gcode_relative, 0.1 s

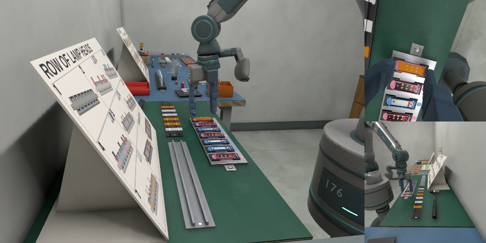R 363 -350 44, -12 3 -99, -96 27 12, 51. Base. Camera 783 357 310, -39 -85 -35, -91 40 2

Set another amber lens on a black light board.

G91 G1 X2.6 Y-8.6 Z4.8 A0.0 B0.0 C0.0 S56.4
